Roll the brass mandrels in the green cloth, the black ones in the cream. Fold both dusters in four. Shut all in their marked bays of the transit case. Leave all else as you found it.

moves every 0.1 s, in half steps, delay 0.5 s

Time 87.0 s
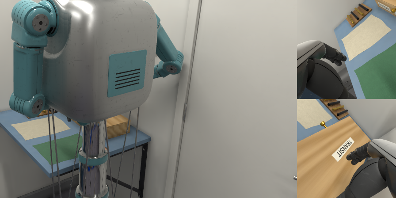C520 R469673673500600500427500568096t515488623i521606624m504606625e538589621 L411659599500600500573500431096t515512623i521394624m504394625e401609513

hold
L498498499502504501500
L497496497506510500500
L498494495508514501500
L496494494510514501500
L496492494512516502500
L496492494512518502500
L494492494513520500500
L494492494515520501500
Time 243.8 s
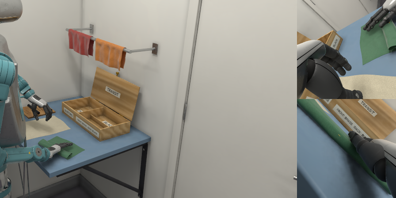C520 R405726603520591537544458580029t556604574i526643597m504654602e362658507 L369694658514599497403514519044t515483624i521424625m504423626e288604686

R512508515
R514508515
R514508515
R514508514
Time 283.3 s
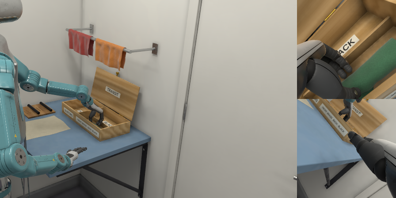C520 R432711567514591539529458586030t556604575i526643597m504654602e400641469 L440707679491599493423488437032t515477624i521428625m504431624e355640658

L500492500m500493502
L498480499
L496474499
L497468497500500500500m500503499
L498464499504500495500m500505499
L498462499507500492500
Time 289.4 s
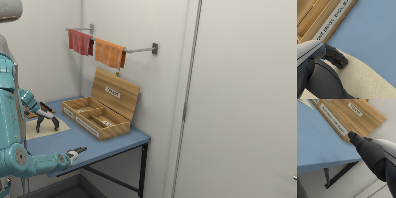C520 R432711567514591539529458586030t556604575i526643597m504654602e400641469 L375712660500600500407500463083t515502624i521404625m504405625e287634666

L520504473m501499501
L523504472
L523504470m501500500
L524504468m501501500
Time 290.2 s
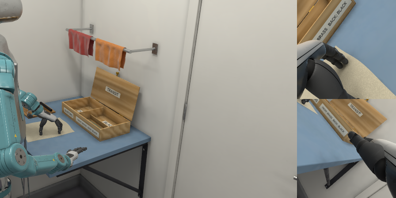C520 R432711567514591539529458586030t556604575i526643597m504654602e400641469 L382712652500600501407500463083t515502624i521404625m504403625e291641661

L530504464497502501500
L530504464
L530504464
L528504461
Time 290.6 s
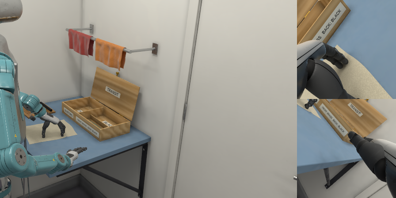C520 R432711567514591539529458586030t556604575i526643597m504654602e400641469 L387712645500600501407500463083t515502624i521404625m504404625e295646656

L530504462
L530504462
L530504462
L530504464
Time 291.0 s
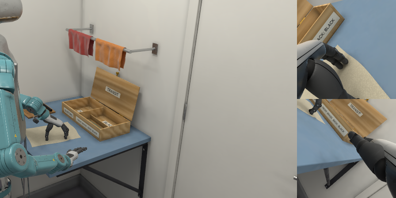C520 R432711567514591539529458586030t556604575i526643597m504654602e400641469 L394712638500600500407500463083t515502624i521404625m504405625e301651651

L530504464
L528504463m501499500
L528504463
L527504465
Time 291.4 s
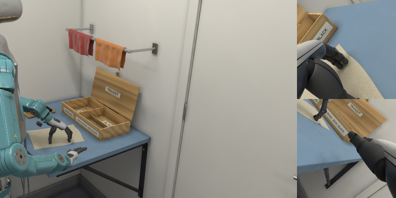C520 R432711567514591539529458586030t556604575i526643597m504654602e400641469 L400712630500600500407500463083t515502624i521404625m504405625e307655645

L526504467
L526504469
L526504469
L525504471m500500501
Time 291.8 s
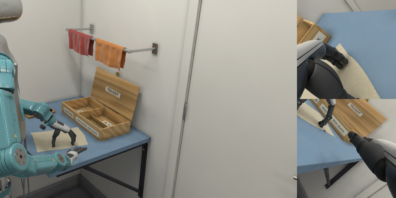C520 R432711567514591539529458586030t556604575i526643597m504654602e400641469 L407712622500600500407500464083t515502624i521404625m504404625e314657639

L523504472
L520504473
L520504473
L519504477
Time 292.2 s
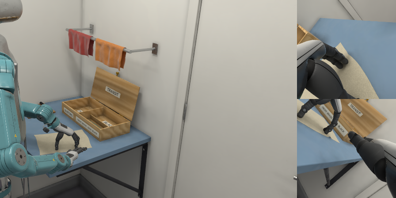C520 R432711567514591539529458586030t556604575i526643597m504654602e400641469 L413712615500600500407500464083t515502624i521404625m504404625e320659633

L516504480
L512504485
hold
hold
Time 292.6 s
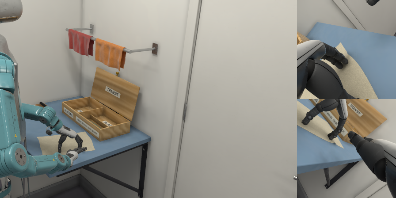C520 R432711567514591539529458586030t556604575i526643597m504654602e400641469 L418712610500600500407500463083t515502624i521404625m504404626e326659628

Lm500501500
hold
hold
L498506499
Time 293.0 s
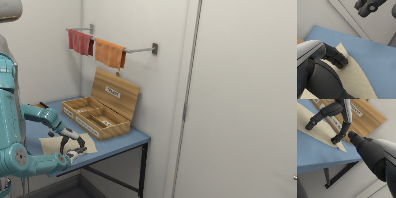C520 R432711567514591539529458586030t556604575i526643597m504654602e400641469 L421712606500600500407500464083t515502624i521404625m504404626e330659625

hold
L498506499m501501500
L501508498499498502500
L501508498499496502500
L501506496499494502500
L501506496499492502500
L501508496499490502500t501500500
L503508497499488502500m500500501
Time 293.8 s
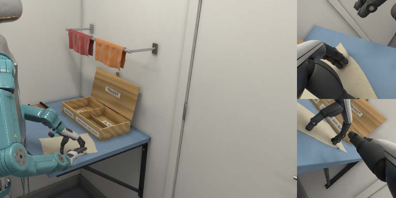C520 R432711567514591539529458586030t556604575i526643597m504654602e400641469 L421712606501600500407501464083t515502624i521404625m504404625e330659625

L503508497499488502500
L503508497499488502500m500499501
L503508497499486502500m500498501
L503508497497486501500
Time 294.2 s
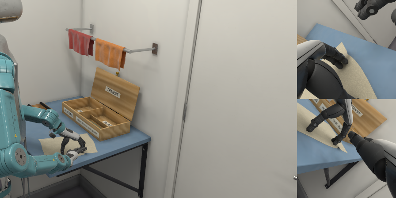C520 R432711567514591539529458586030t556604575i526643597m504654602e400641469 L422712605501600500409501459083t514502624i521404625m504405625e331659623

L504508495497488503500m500497501
L503508497499488504500t501499501e515498495
L503508497499488502500e518498504
L503508497499490502500
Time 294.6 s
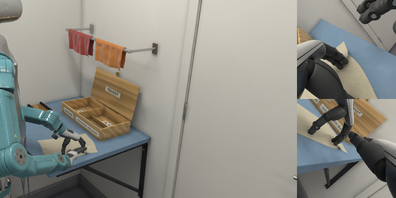C520 R432711567514591539529458586030t556604575i526643597m504654602e400641469 L423712605501600501413501451083t515503624i521404625m504406625e332659619

L503508499499490504500e515496505
L503506499497490503500t500501500i500501500m500499500
Lt500496501i500504501m500502500
L500508500499498502500t500491501i500507501m500504500
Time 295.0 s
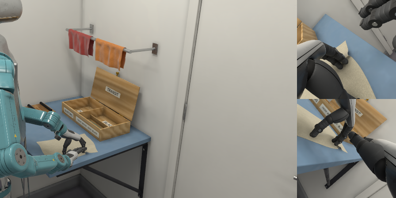C520 R432711567514591539529458586030t556604575i526643597m504654602e400641469 L424712604501600500418501443083t515503625i521404625m504405625e334659616

Lt501487501i500509501m500505500
hold
Lm500503500
Lt501496500i500502500
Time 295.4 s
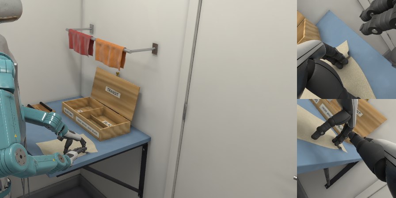C520 R432711567514591539529458586030t556604575i526643597m504654602e400641469 L425712603501600500422500437083t515503625i521405625m504404625e337658617

Lt500500499i500500499
Lt500502499i500499499
Lm500501500
L499492502t500496500i500503500m500504500
